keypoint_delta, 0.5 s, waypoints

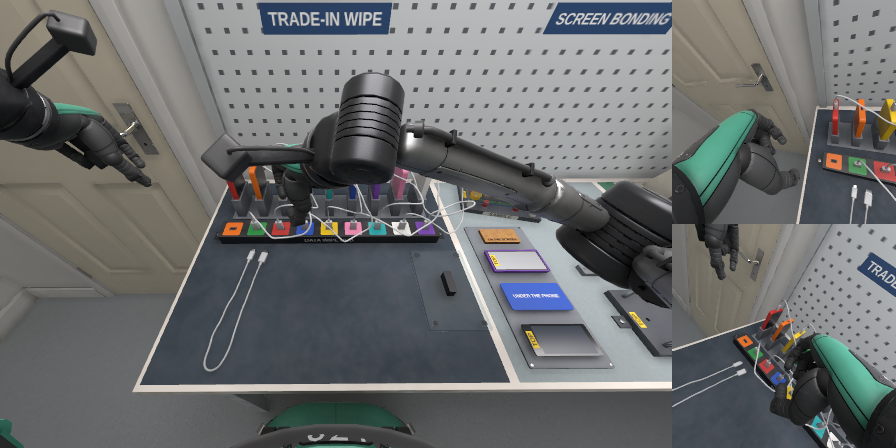R -75 267 275, -21 98 5, -42 -14 90, 11, tips 18 28 106, 18 66 108, 6 43 74, -10 40 66, -21 39 59. L -318 236 331, 23 96 17, 58 0 -82, 26, tips 15 -19 124, 15 -75 125, 7 -43 75, -10 -40 66, -21 -39 59. Base. Head 0 43. Camera 490, 0 74 67, 100 0 0

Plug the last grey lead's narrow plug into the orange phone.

R438496479538503503518506474t500501500i500498501m500500500r500500500l500500501 L500500501498499502504499495t500500500i500500500m500500500r500500500l500500500 B500500500
